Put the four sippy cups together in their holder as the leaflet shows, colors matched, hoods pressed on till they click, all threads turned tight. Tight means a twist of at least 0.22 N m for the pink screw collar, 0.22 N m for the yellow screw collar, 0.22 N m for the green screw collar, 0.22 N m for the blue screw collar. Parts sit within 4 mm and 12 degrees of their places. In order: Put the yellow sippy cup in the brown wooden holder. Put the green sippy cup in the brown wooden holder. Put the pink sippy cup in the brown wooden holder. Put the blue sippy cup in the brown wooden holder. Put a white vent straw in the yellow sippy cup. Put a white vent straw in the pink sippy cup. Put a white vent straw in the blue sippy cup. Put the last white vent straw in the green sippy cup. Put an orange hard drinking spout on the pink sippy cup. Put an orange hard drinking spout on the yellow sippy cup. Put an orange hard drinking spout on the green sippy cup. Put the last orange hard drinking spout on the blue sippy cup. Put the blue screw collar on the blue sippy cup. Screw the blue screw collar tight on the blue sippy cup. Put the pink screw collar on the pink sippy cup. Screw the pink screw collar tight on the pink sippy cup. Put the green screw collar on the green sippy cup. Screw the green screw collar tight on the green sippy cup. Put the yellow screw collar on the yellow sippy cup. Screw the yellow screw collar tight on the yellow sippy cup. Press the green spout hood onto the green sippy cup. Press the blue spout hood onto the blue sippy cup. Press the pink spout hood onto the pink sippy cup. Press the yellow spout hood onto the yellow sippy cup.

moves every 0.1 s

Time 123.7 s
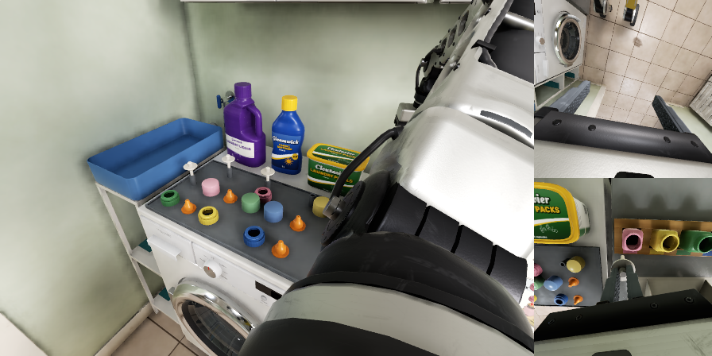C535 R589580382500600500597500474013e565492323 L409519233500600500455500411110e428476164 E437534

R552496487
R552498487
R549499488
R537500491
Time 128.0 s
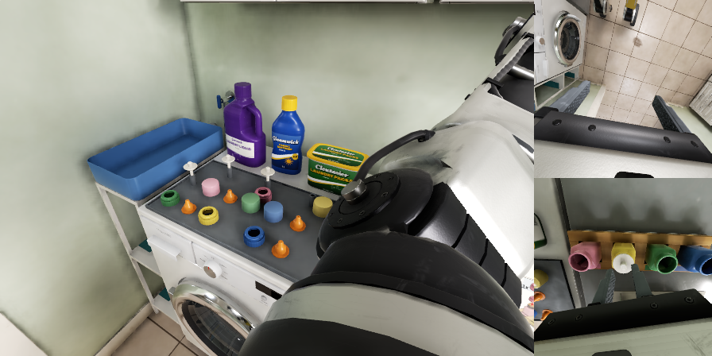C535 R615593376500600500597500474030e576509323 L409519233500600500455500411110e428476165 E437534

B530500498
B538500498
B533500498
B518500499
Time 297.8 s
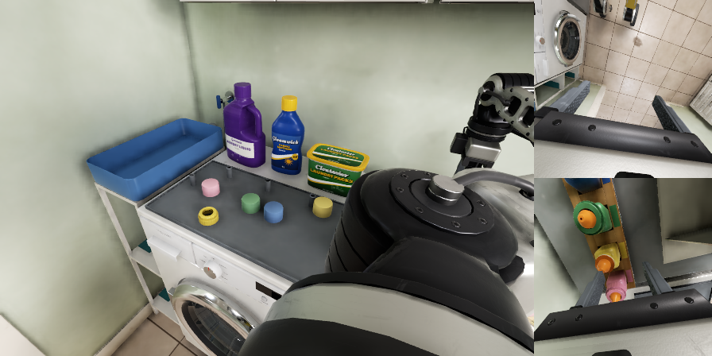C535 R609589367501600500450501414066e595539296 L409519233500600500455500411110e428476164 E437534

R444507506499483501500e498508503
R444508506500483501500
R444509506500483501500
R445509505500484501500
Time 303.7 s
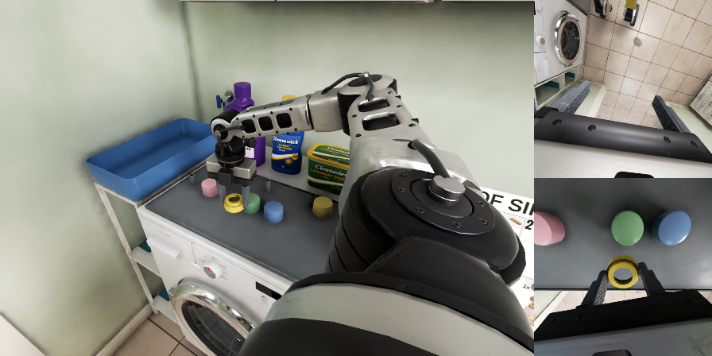C535 R482611381499600500597501474054e543535349 L409519233500600500455500411110e428476164 E437534

R556488497500482499500
R556488497500482499500
R555488497500482500500e545511473
R555489497500482500500e542513471
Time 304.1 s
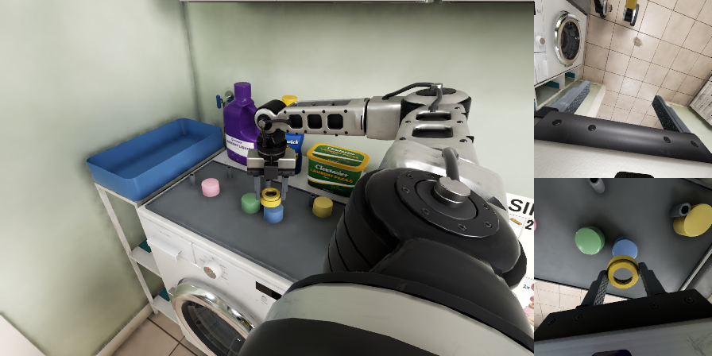C535 R506605380499600500600501501054e564538339 L409519233500600500455500411110e428476165 E437534

R555489497500481500500e536511471
R556488497500481499500e532508470
R556488497500482499500
R555488497500482500500
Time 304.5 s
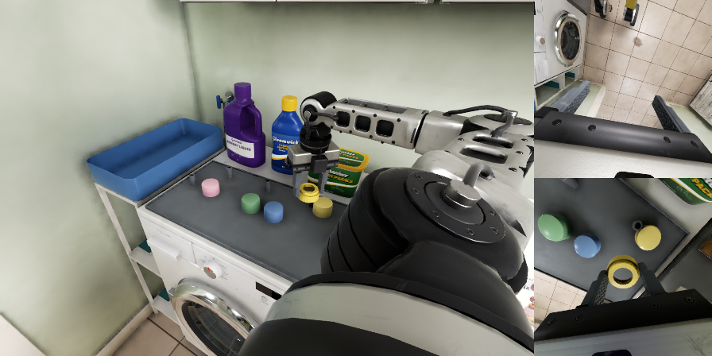C535 R526601379499600500597501525054e579542326 L409519233500600500455500411110e428476164 E437534

R555489497500481499500e522503471
R555488497500481499500e518501474
R555488498500482500500e516498475
R556488498500482500500e513496478
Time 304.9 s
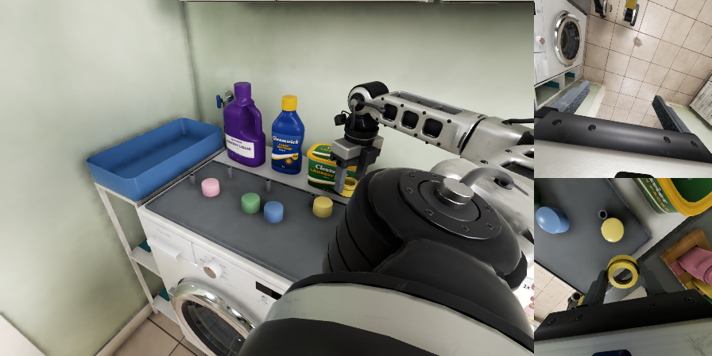C535 R550595377500600500587500550054e588542314 L409518233500600500455500411110e428476165 E437534

R556488497500481499500e511498479
R555488497500481499500e509495482
R555489497500481499500e507496485
R555489497500481500500
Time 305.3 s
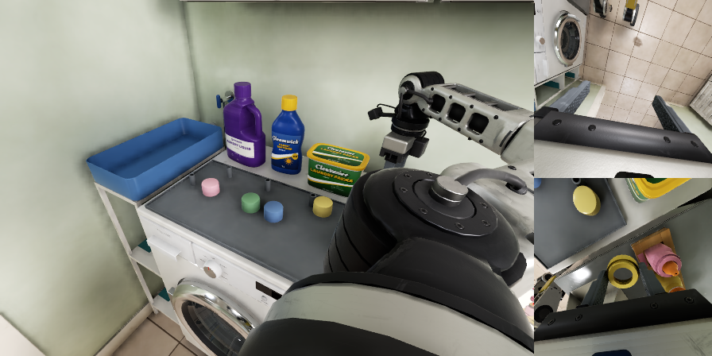C535 R577590376500600500567500574054e592540306 L409518233500600500455500411110e428476165 E437534

R556491497500482500500
R556493497500481499500
R556494497500481499500e500496499
R554497498500482499500
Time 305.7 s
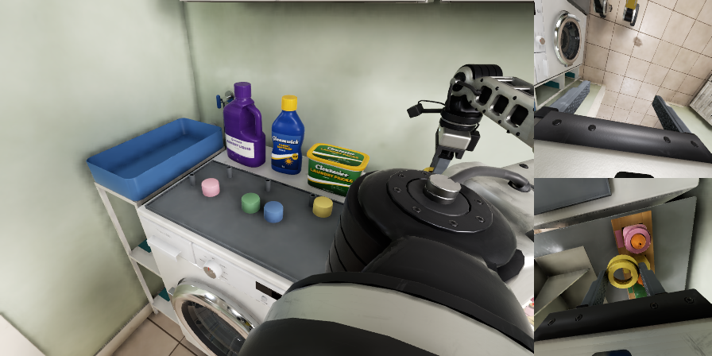C535 R601586375499600500545501589054e593538304 L409519233500600500455500411110e428476165 E437534

R550499498500483499500
R537500499500487499500
R522500500501492499500
R511500500500496499500
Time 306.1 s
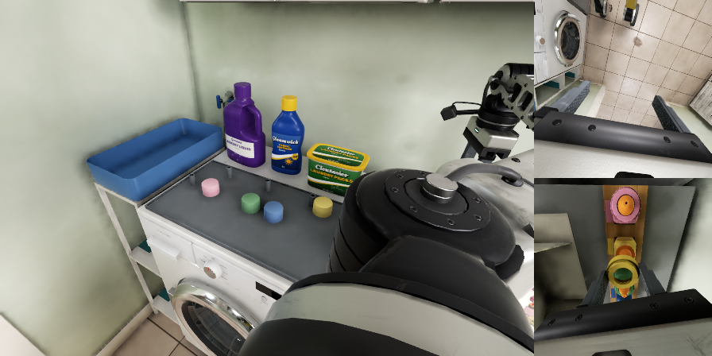C535 R618586374500600500527500596054e591536307 L409519233500600500455500411110e428476164 E437534

R505500500500498500500
R501500501500499500500
hold
R500500500
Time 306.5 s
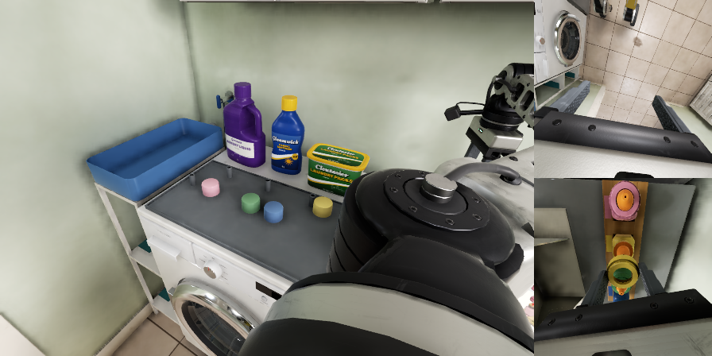C535 R619586374500600500525500597054e591535308 L409519233500600500455500411110e428476164 E437534

hold
hold
R493505505
R486511508
R489519507
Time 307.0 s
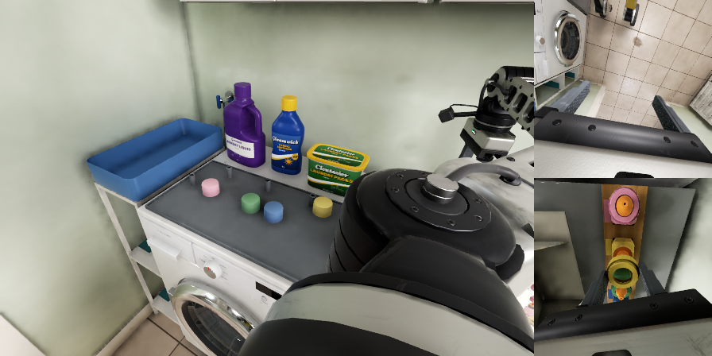C535 R617588375500600500525500597054e591537308 L409519233500600500455500411110e428476165 E437534

R496525502
R500524500
R500519500501500500500
R500513500
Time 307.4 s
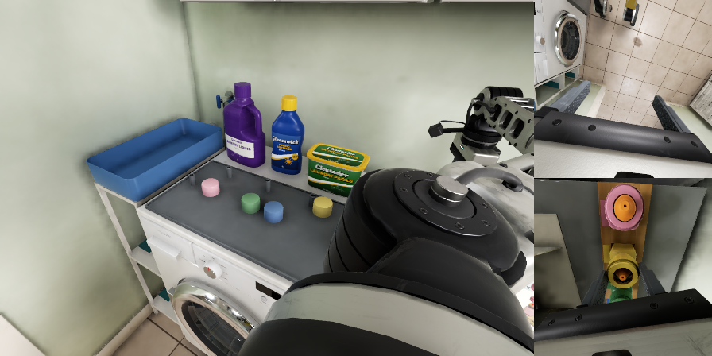C535 R615598376500600500525500597054e590541308 L409519233500600500455500411110e428476164 E437534

R500509500
R500505500
hold
hold
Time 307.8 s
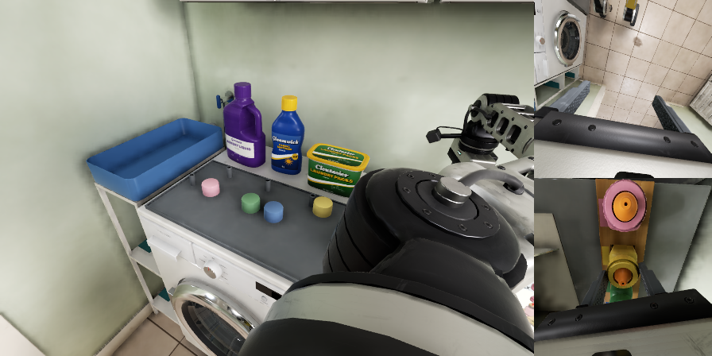C535 R615601376500600500525500597054e590542309 L409519233500600500455500411110e428476164 E437534

R500500500500513500500e500503501
R500500500500527500500
R500500500501539500500
R500500500501547500500e501504499
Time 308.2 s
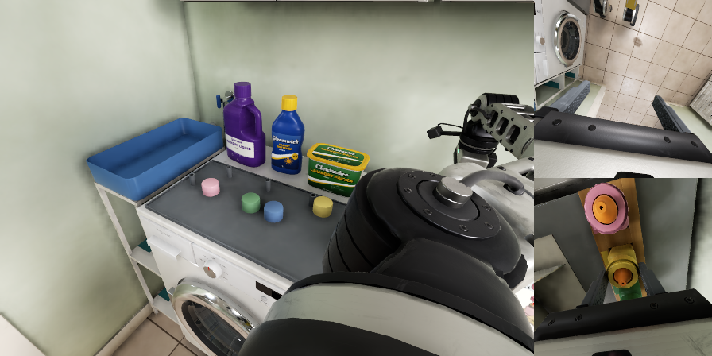C535 R615600376500600500557500582054e590542308 L409518233500600500455500411110e428476165 E437534

R500500501500551500500
R500501501500552500500
R500501501500552500500
R501501500501552500500e500506498
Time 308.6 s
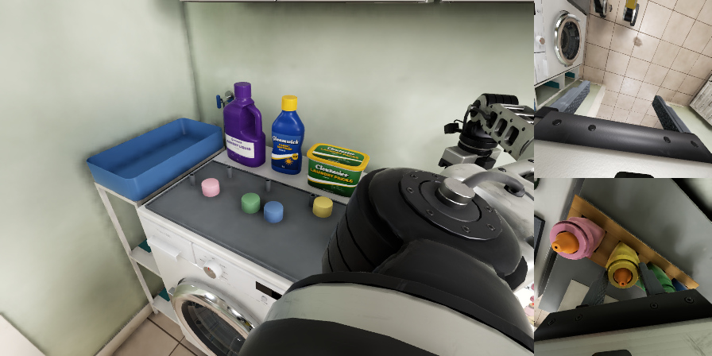C535 R615601376500600500596500530054e590543309 L409518233500600500455500411110e428476165 E437534

R500501501501552500500
R500501501500552500500
R500501501500552500500
R500501500500552500500e500503500
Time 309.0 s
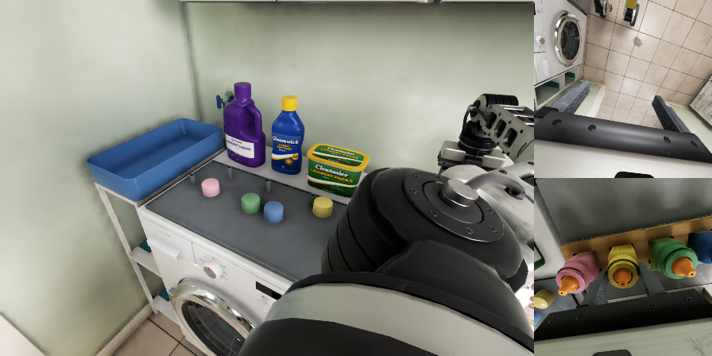C535 R615601376500600500584500446054e590544309 L409519233500600500455500411110e428476165 E437534

R500501500500551500500
R500501500500551500500
R500501501500552500500e498506501
R500501501500552500500
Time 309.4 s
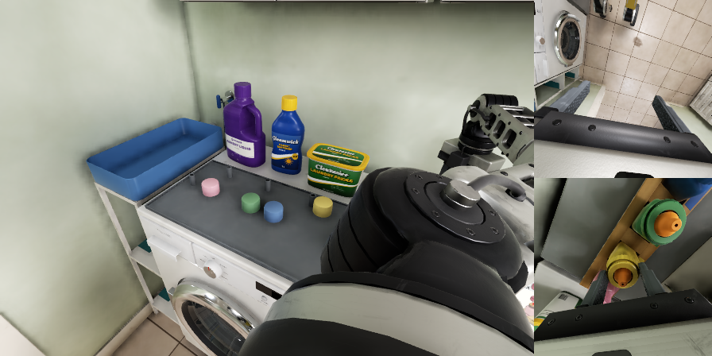C535 R615601376500600500533500406054e590546309 L409518233500600500455500411110e428476165 E437534

R500501501501552500500
R500501500501552500500
R500501501501552501500
R500501501500552501500e498506502
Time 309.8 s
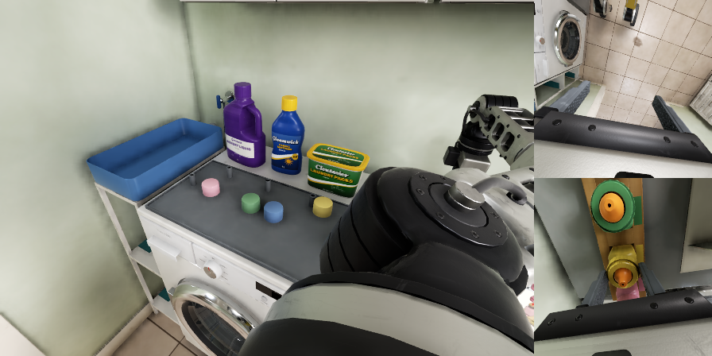C535 R615601376500600500450500414054e590547309 L409519233500600500455500411110e428476165 E437534

R500501501500552500500
R500501501500550500500
R500501501501543500500
R500502501501534500510
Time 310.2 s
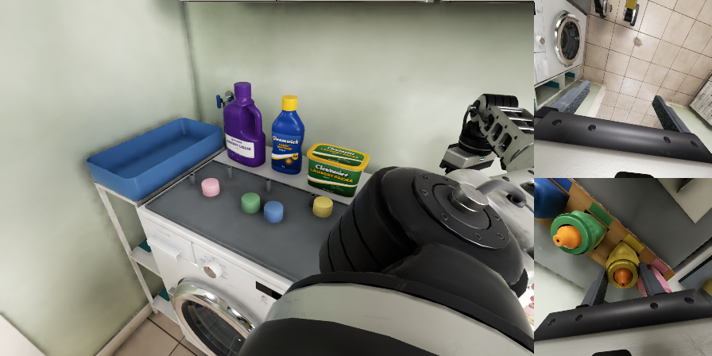C535 R615601376500600500405500468054e589549309 L409518233500600500455500411110e428476165 E437534

R500501501501519500500e499505500
R500501500500507500500
hold
R501500499500497500500
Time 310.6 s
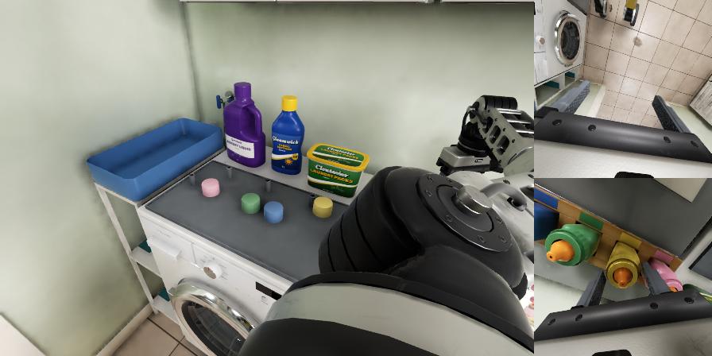C535 R615602376500600500401500485064e589550309 L409519233500600500455500411110e428476164 E437534

R501500500500486500500
R500500500500472500500
R499500500500459500500
R500500500500450500500
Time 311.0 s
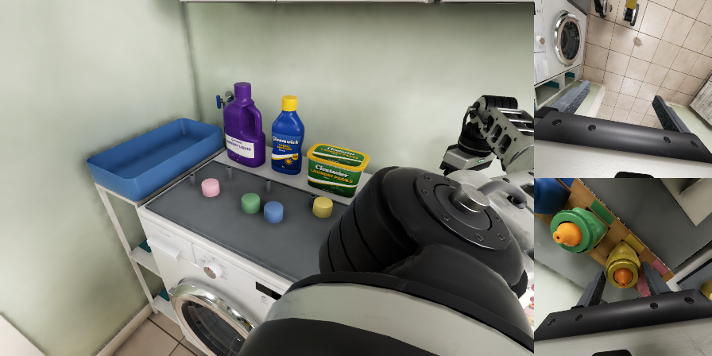C535 R615602376500600500414500450064e589549309 L409519233500600500455500411110e428476164 E437534

R501500500500446500500e500498499
R500500500500445500500
R500500500500445500500
R500500500500444500500
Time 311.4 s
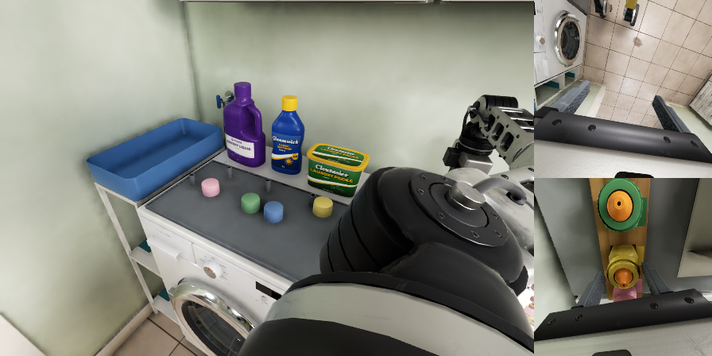C535 R615601376500600500467500406064e589547309 L409519233500600500455500411110e428476164 E437534

R500500500500444500500e500499499
R500500500500445500500
R500500500501445500500
R500500500501445500500
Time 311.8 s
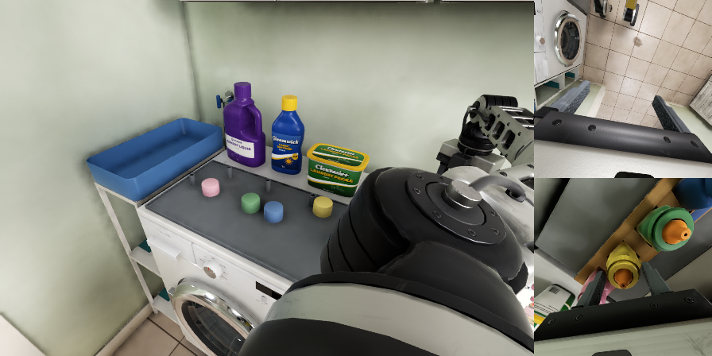C535 R615601376500600500555500417064e590546309 L409518233500600500455500411110e428476164 E437534

R500500500500445500500e500498500
R500500500500445500500
R500500500500445500500
R501500500500445499500e500500499
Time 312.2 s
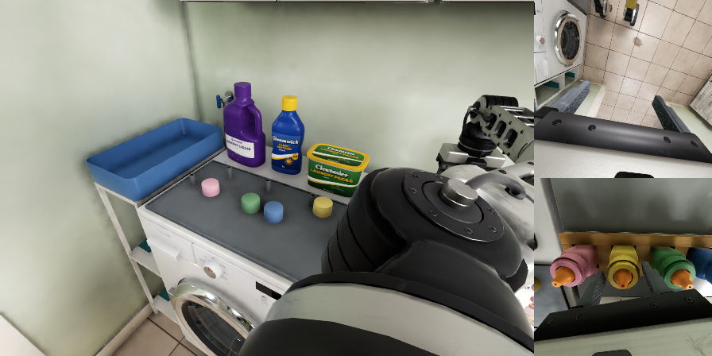C535 R615601376500600500599500483064e590544309 L409519233500600500455500411110e428476164 E437534

R500500501500445500500
R500500500500445500500
R500500500500445500500
R500500500500445500500
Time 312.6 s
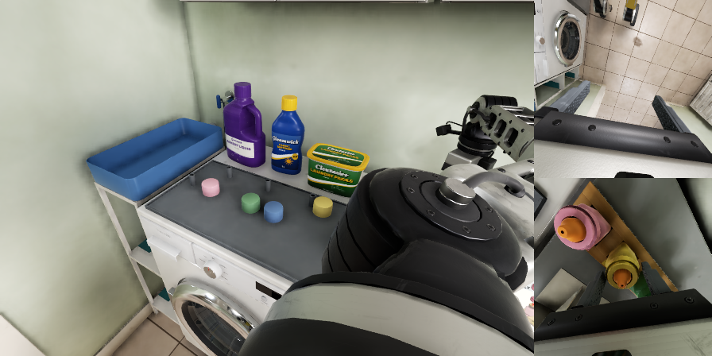C535 R615602376500600500580500560064e590543309 L409519233500600500455500411110e428476164 E437534

R500499500500445500500e500500499
R500500500500444500500
R500500500500445500500
R500500500500445500500
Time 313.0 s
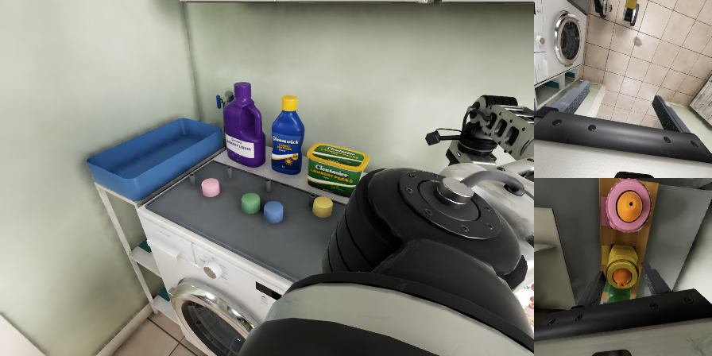C535 R615601376500600500510500599064e590542309 L409519233500600500455500411110e428476164 E437534

R500500500500445500500e500500500
R500500500500446500500
R500500500500454500500
R500500500500464500500
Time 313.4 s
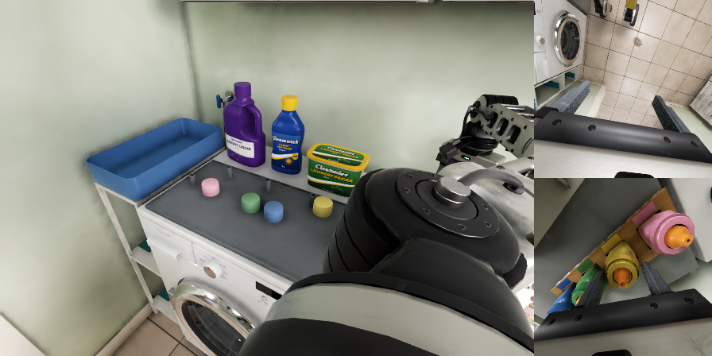C535 R615601376500600500439500579064e590542308 L409518233500600500455500411110e428476164 E437534

R500500500500480500500
R500500500500493500500
hold
R500500500500500500476
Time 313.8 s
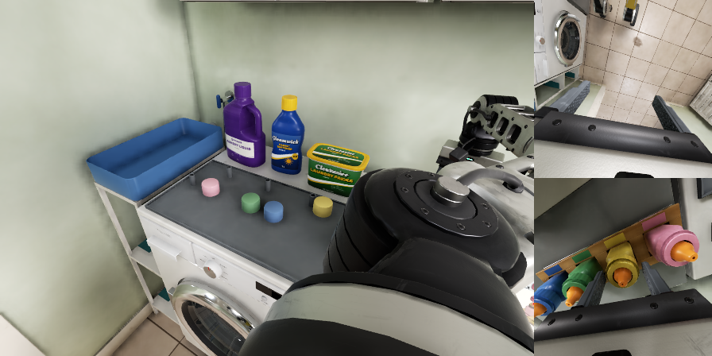C535 R615601376500600500425500566064e590541309 L409518233500600500455500411110e428476165 E437534

hold
hold
hold
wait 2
R500500500500514500500
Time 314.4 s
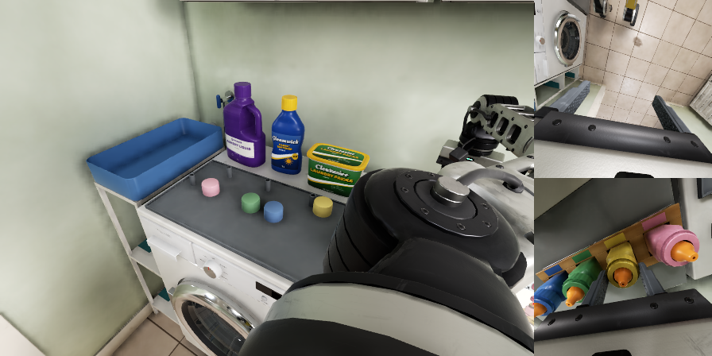C535 R615601376500600500425500566053e590541309 L409518233500600500455500411110e428476165 E437534

R500500500500529500500e500504501
R499500500500542501500
R499500500500550501500
R499500500500554501500
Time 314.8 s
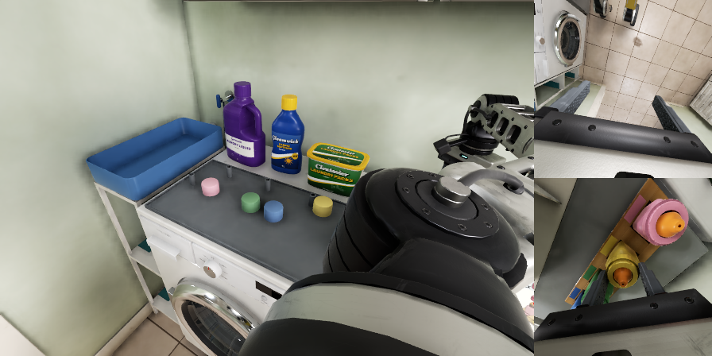C535 R615601376500600500473500596053e590542308 L409518233500600500455500411110e428476165 E437534

R499500501500555500500e499503500
R499500501500555500500
R499500501501555501500
R500500501501556501500e499505499
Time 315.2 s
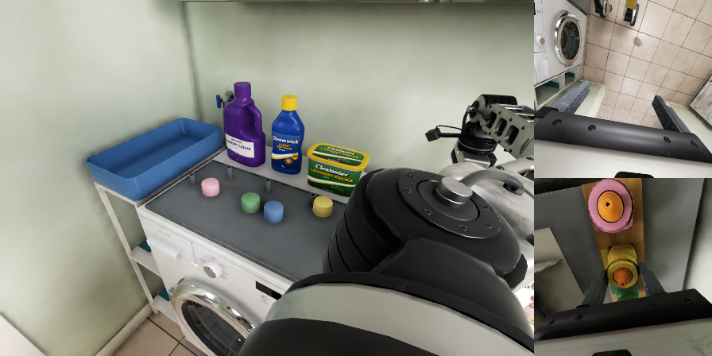C535 R615601376500600499551500586053e590542309 L409518233500600500455500411110e428476165 E437534

R500500500501556501500
R499500501501555500500
R500500500501555500500
R500500501500555500500e499503500
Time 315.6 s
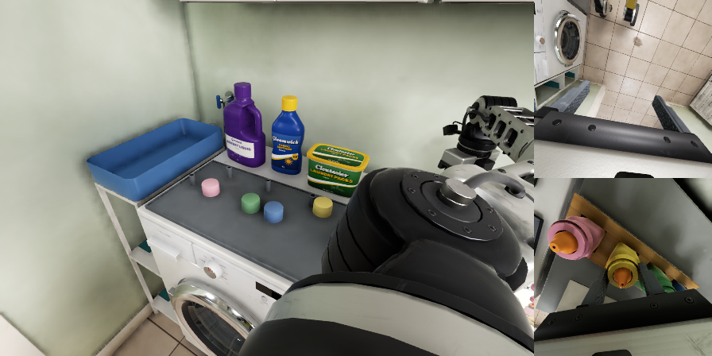C535 R615602376500600500595500531053e590544309 L409519233500600500455500411110e428476165 E437534

R500500501500555500500
R500500501501555500500
R501500500501556500500e500504498
R501500500501556500500
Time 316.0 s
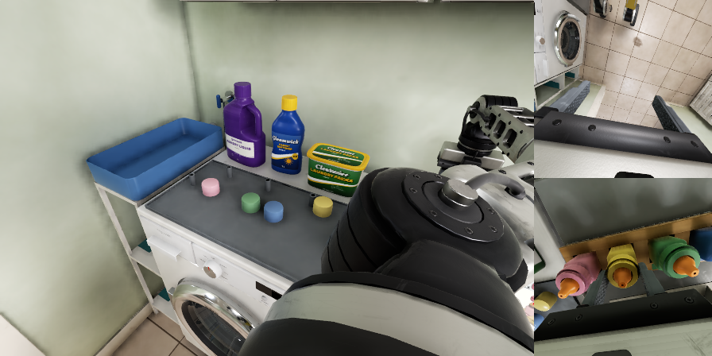C535 R615602376500600500582500443053e590545309 L409518233500600500455500411110e428476165 E437534

R501501501500555499500
R501501501500555499500e499504500
R501500501500555499500
R501500500501555500500
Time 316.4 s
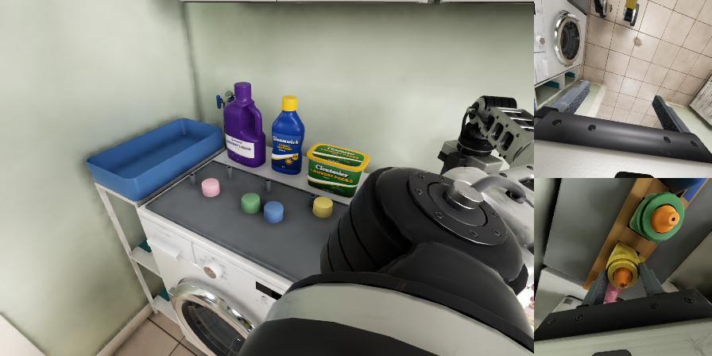C535 R615602376500600499515499401053e589546309 L409519233500600500455500411110e428476164 E437534

R501500500501556500500e500506499
R501500500500556499500
R500501501500555500500
R500501500500555500500
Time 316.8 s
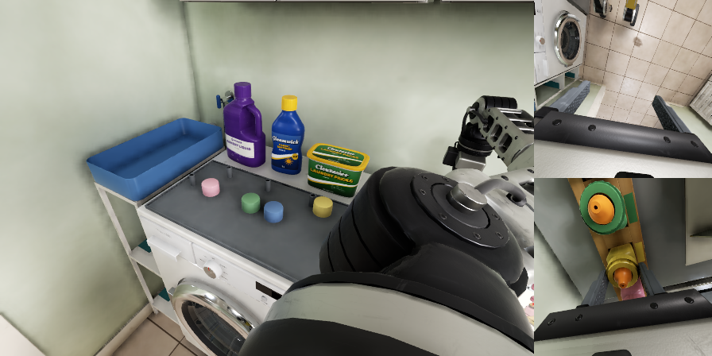C535 R615602376500600500446500416053e589548309 L409518233500600500455500411110e428476165 E437534

R500500500500554500500e499504500
R500500500500546500500
R501500500500536500510
R500500500500520500500
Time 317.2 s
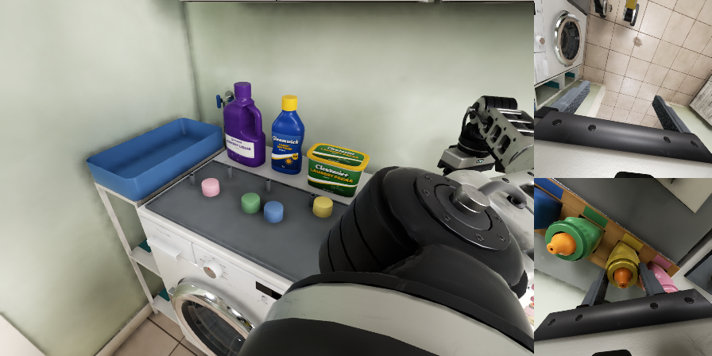C535 R615602376500600500402500478053e589549309 L409518233500600500455500411110e428476164 E437534

R500500500500507500500
hold
hold
hold
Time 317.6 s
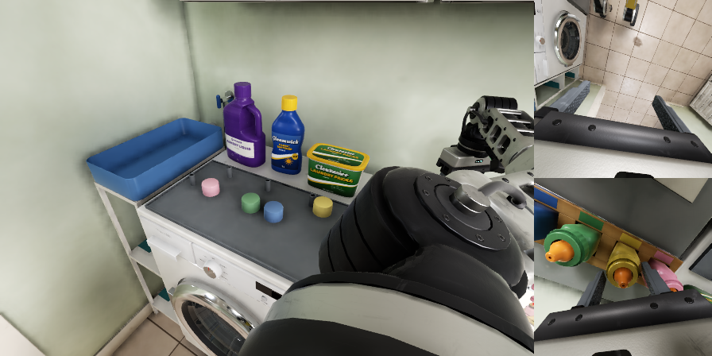C535 R615602376500600500401500485063e589549309 L409518233500600500455500411110e428476165 E437534

R500500500500498500500
R500500500500486500500
R500500500500473500500e500500500
R500500500500459500500
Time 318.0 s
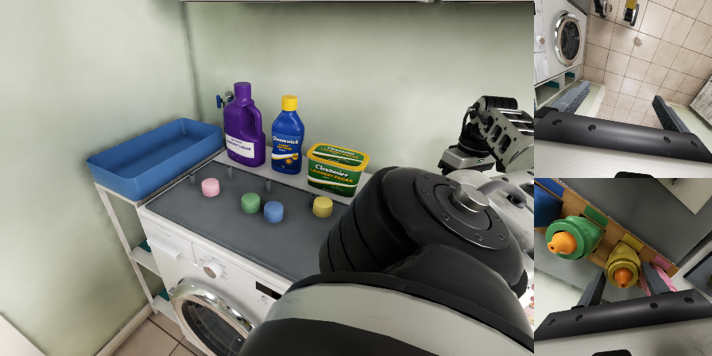C535 R615602376500600500406500465063e589549309 L409518233500600500455500411110e428476165 E437534

R500500500500450500500
R501500500500446499500
R500500500501445500500e501498499
R500500500500445500500
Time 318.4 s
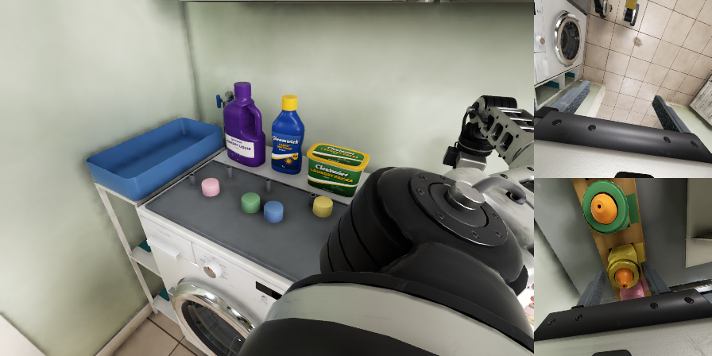C535 R615602376500600500457500410063e589547309 L409518233500600500455500411110e428476165 E437534

R500500500500445500500
R500500500500445500500e500499499
R500500500500445500500
R500500500501446500500
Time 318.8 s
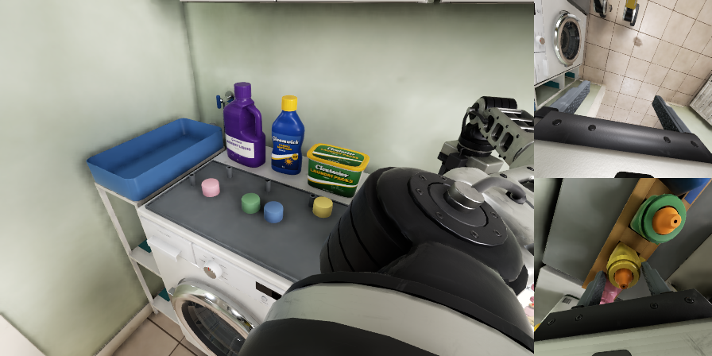C535 R615602376500600500537500407063e589547309 L409519233500600500455500411110e428476164 E437534

R500500500501446500500
R500500500500445500500
R500500500500445499500e501498500
R500500500500445499500
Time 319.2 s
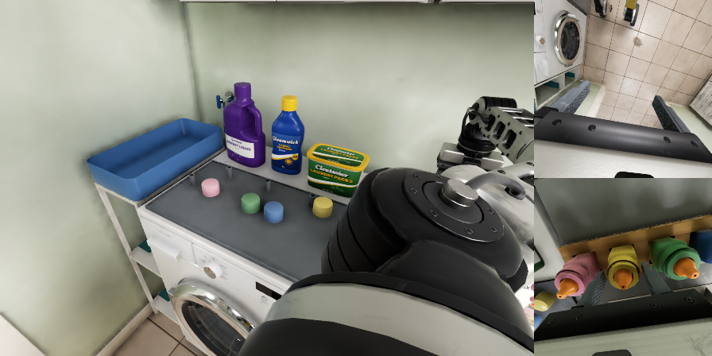C535 R615602376500600500588500453063e590545309 L409519233500600500455500411110e428477165 E437534

R500500500500445500500
R500500500500445500500e500501501
R500500500500445500500
R500500500500445500500
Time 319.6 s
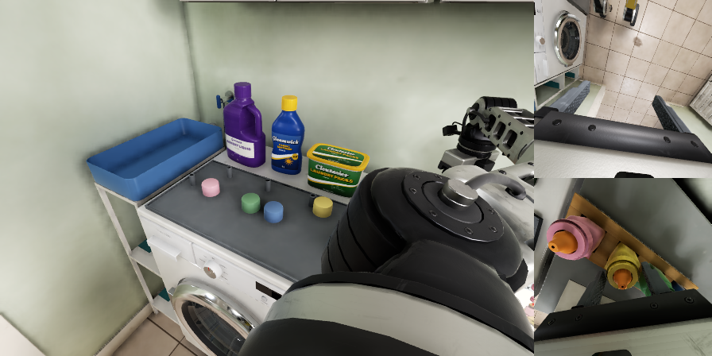C535 R615602376500600500591500542063e590544308 L409519233500600500455500411110e428476164 E437534

R500499500500447500500
R500499500500454500500
R500500500500464500500
R500501500500480500500e500503502
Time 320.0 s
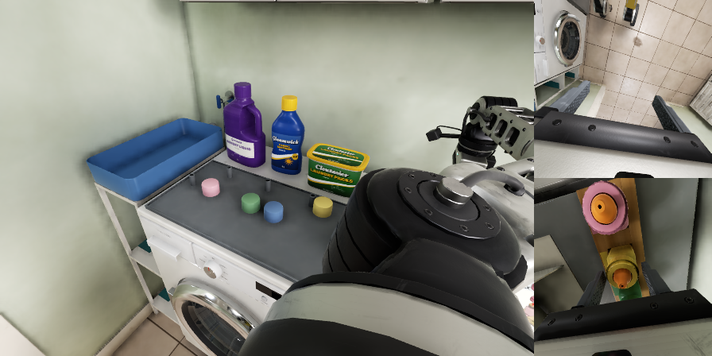C535 R615602376500600500545500589063e590542308 L409519233500600500455500411110e428476164 E437534

hold
hold
R500499500500500500477
hold
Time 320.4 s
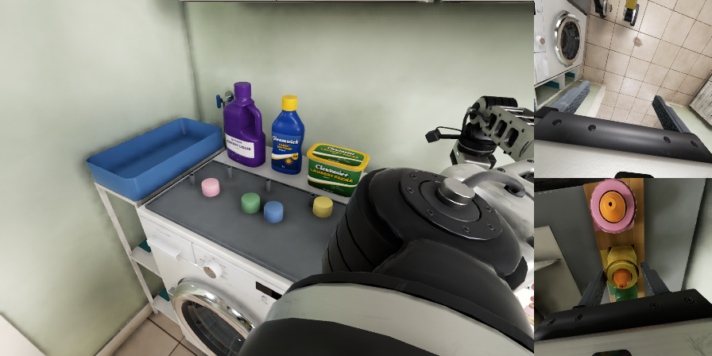C535 R615602376500600500539500592054e590543309 L409518233500600500455500411110e428476165 E437534

hold
hold
R500500500
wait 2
R500500500500513500500
R500500500500527500500
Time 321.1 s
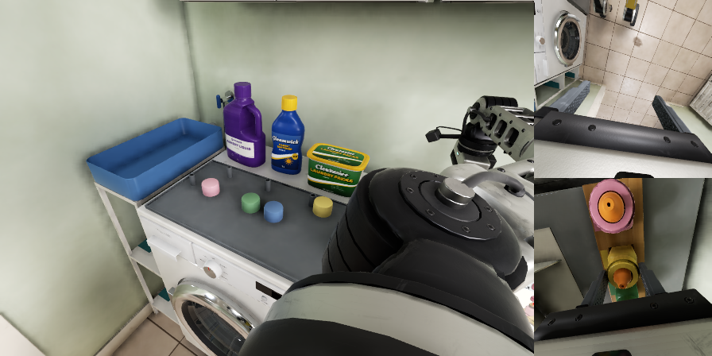C535 R615602376500600500546500589054e590543309 L409518233500600500455500411110e428476165 E437534

R500500500500539500500
R500500500500547500500e500502501
R500500500500551500500
R500500500500549500500
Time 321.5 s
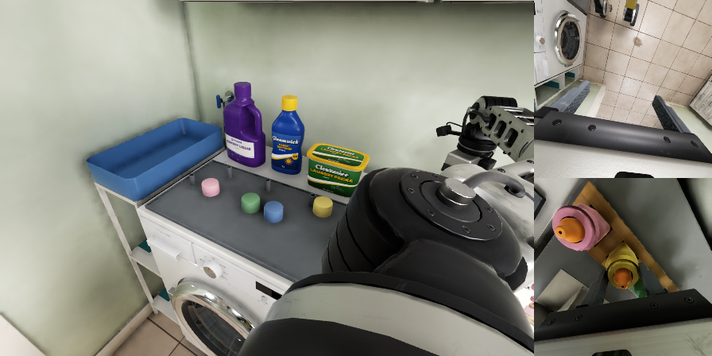C535 R615602376500600500590500543054e590544309 L409518233500600500455500411110e428476165 E437534

R500500500500537500500e499505500
R500500500501525500500
R500500500501519500500
R500500501500517501500
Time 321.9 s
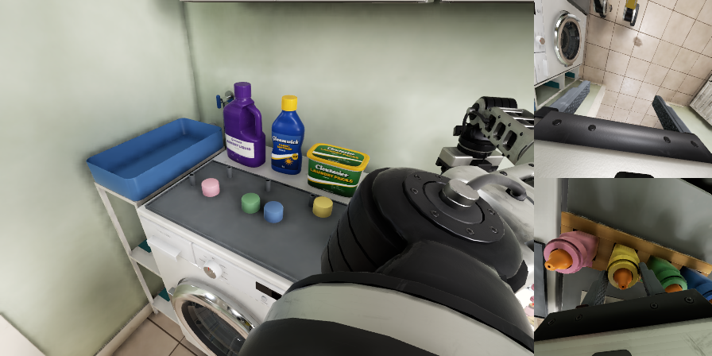C535 R615602376501600500600499503054e590545308 L409518233500600500455500411110e428476164 E437534

R500500501500517501500
R499500501500517500500
R499500501501516500500
R499500501501516500500
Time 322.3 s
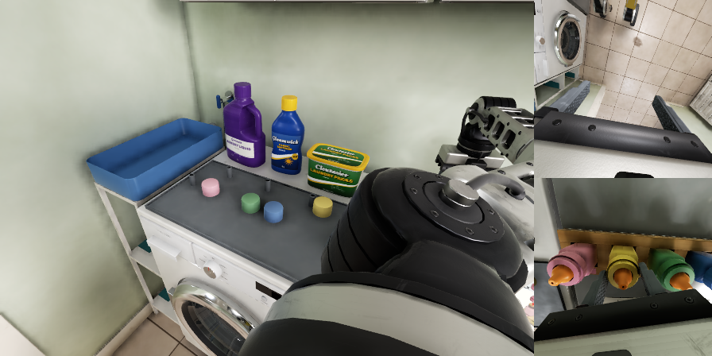C535 R615602376501600499598499478054e590545309 L409519233500600500455500411110e428476165 E437534

R500500500501517500500
R500500500501517501500
R500500500500517501500
R500500501500520500500
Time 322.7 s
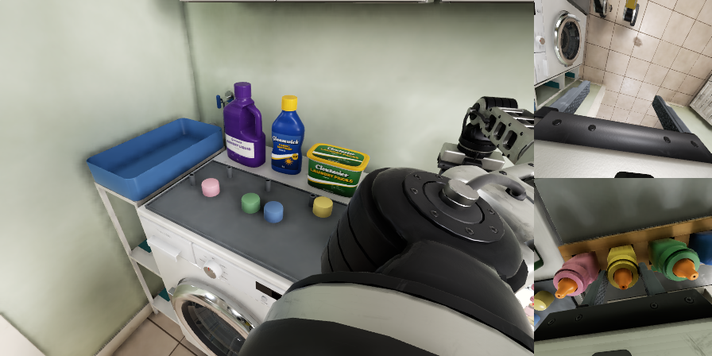C535 R615602376500600500588500452054e590545309 L409519233500600500455500411110e428476165 E437534

R499500501500531500500
R500500500501543500500e500506499
R500500500501550500500
R500500500501550501500
